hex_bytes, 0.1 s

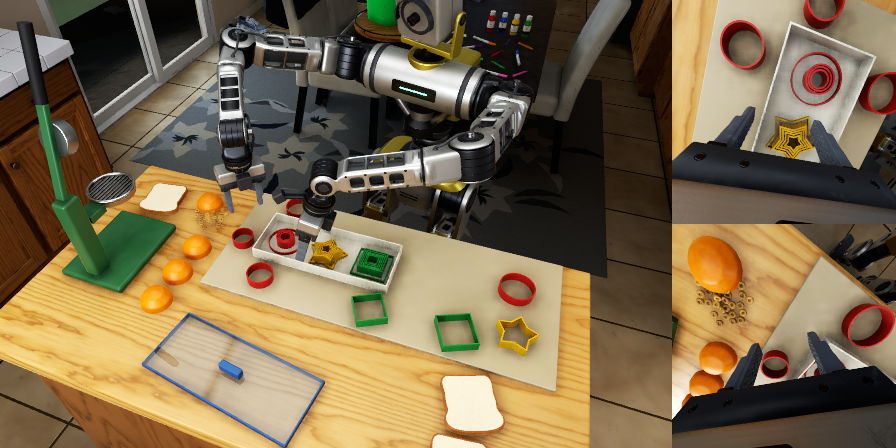R -234 829 937, 0 100 0, 91 0 42, 64. L -74 828 797, -23 97 6, 26 0 97, 78. Base. Camera 1843, 0 69 72, 100 1 0

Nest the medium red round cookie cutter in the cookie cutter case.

74379E8068008008006AA71A7667DA80C7BE7824AB800800800
